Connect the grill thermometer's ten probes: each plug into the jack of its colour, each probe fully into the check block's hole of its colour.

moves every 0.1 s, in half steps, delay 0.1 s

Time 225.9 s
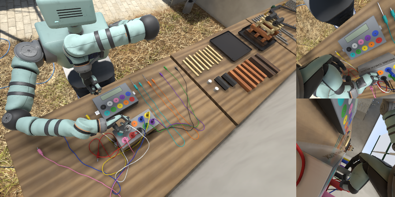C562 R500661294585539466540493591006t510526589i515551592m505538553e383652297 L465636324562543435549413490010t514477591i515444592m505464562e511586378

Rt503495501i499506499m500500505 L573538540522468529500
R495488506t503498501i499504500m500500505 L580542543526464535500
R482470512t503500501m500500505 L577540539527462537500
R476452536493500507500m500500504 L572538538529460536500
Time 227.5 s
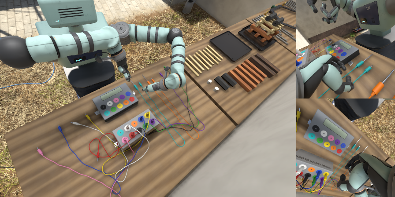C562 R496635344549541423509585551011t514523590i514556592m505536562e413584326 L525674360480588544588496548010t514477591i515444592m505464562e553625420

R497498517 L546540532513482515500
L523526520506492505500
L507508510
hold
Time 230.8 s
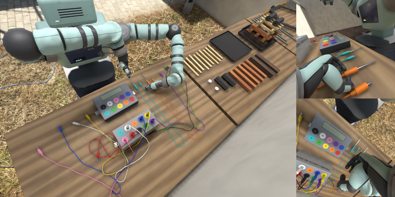C562 R496635348548540422506587548011t514523590i514556592m505536562e417582332 L527689375467583546581500559010t515477591i515445592m505463562e554628434

hold
Li501505500
Lt499502500i500501500
Lt500495497i501507497m500500498
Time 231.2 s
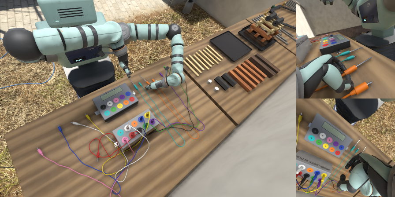C562 R496635348548540422506587548011t514523590i514556592m505536562e417582332 L527689375467583546581500559005t515473591i515450592m506463562e554628434

Lt501488493i503512492m500500497
L498498501t501483491i503515491
L501478494497502499500m500500497
L502450484494502499500t502486494i503513493m500500497
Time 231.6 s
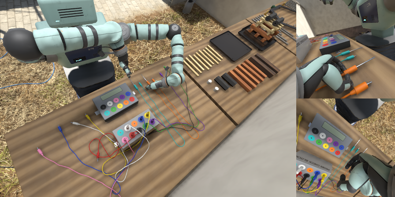C562 R496635348548540422506587548011t514523590i514556592m505536562e417582332 L527689375467583546581500559002t515472589i515452590m506463560e554628434

L500424464483508500500t502490496i502510495
L497406442467518501500t501494498i501507497m500500497
L493404425454524500500t501493497i501508496
L489410420447528500500t502490495i501510494m500500498
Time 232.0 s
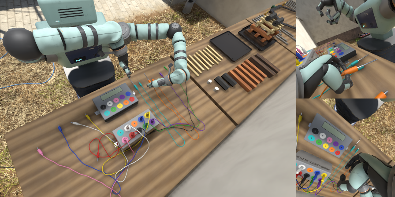C562 R496634348548540422506587548011t514523590i514556592m505536562e417582332 L527672364471590532586510550003t515472590i516451591m506463556e554625432

L487416424443528502500t502488494i502512493m500500498
L485422428443528502500t502486493i503513492m500500498e497492453
L483428429442528500500t502485492i502515490
L483432429442526500500t502484491i501516489m500499498
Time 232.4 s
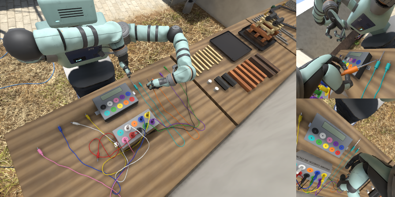C562 R496635348548540422506587548011t514523590i514556592m505536562e417582332 L525655346474596498594526521002t515472589i517451591m506463554e553623422

R496498501 L481436429444526499500i503515490
L481438429444528499500t503484492
L479438427442528500500
L477440424442526500500
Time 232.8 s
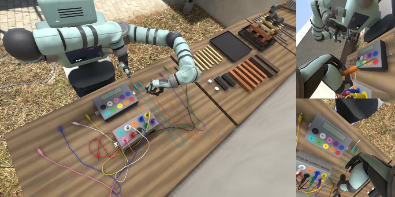C562 R496635348548540422506587548011t514523590i514556592m505536562e417582332 L521641328468587463595529488002t515472589i515452591m506462552e552623411

L472442420444526499500
L469444415444528499500
L457460411445526501500
L444480407445524501500
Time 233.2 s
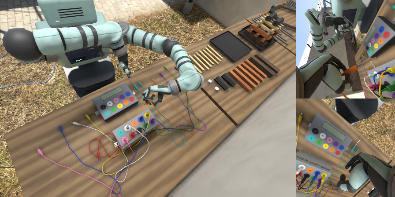C562 R496635348548540422506587548011t514523590i514556592m505536562e417582332 L515628309457565438589518457002t515471589i515452591m506462552e546623395

L446514438457520500500
L456546482473512499500
L473552506483506500500t502485492
L485538510t502486493
